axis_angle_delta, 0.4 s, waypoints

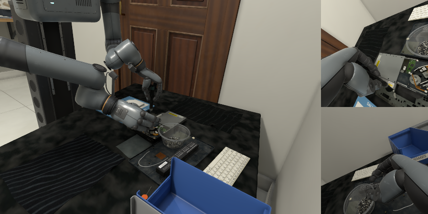R 546 -8 635, 30 81 -50, 94 -34 1, 9, tips 17 29 123, 25 64 125, 6 44 75, -13 40 67. L 413 151 626, -3 1 -100, -60 -80 0, 8, tips 17 -34 123, 25 -58 124, 6 -59 124, -14 -43 56. Base. Camera 883 -468 960, -50 74 -44, 81 59 7

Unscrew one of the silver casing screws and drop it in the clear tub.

right position: 0.0 0.0 0.0; rotation: 0.98 -0.20 0.04 0.5; gripper: 0.8; thumb: 0.0 0.0 0.0; index: 0.0 0.1 0.0; middle: 0.0 -0.1 0.0; ring: 0.0 0.0 0.0
left position: 0.3 -0.2 -0.1; rotation: -0.04 0.07 -1.00 46.9; gripper: 0.0; thumb: 0.6 -3.7 -1.8; index: -0.2 2.0 -1.0; middle: 0.0 1.8 -1.1; ring: 0.0 0.0 0.0
base: 0.0 0.0 0.0
